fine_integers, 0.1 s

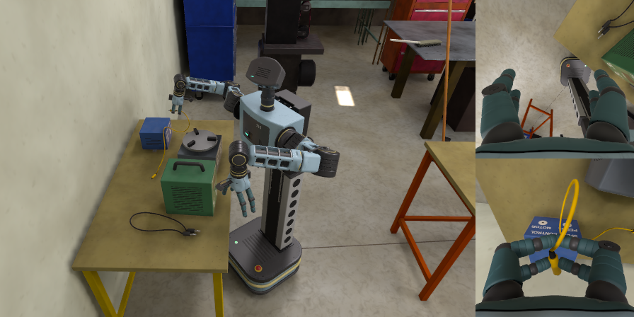R 230 -626 221, 14 -17 -98, 53 84 -7, 0, tips 19 -3 109, 19 7 110, -19 11 107, -19 -12 108. L 437 311 383, 0 0 -100, 0 -100 0, 112, tips 19 66 131, 19 -66 131, -19 -66 131, -19 66 131. Base. Camera 935 998 1268, -45 -63 -63, -81 58 1
22953,-62609,22096,8096,28439,-1888,0,1857,-268,10932,1857,650,11046,-1857,1118,10729,-1857,-1227,10770,43667,31119,38261,31407,8,-35,11170,1857,6611,13104,1857,-6610,13103,-1857,-6610,13103,-1857,6615,13101,0,0,0

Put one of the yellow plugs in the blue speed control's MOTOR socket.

20124,-63693,15562,10263,28760,-1023,0,1857,1009,9734,1857,-1296,9107,-1857,-384,9485,-1857,397,9493,43634,31103,38274,31401,9,-40,11170,1857,6611,13104,1857,-6610,13103,-1857,-6610,13103,-1857,6614,13101,7,17,0
